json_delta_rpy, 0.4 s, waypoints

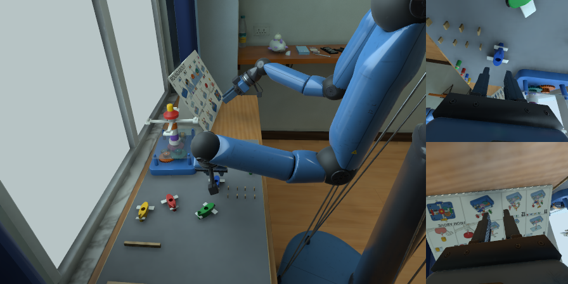R 647 -237 968, 68 33 -66, -44 90 0, 30. L 461 233 943, 20 -54 -82, 94 35 0, 34. Base. Camera 132 819 1502, 41 -73 -55, -88 -47 -4

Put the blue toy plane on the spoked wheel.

{"left": {"position": {"x": -1.6, "y": -0.1, "z": -36.7}}, "base": {"forward": 0.0, "left": -0.2, "turn_left": 0.0}}
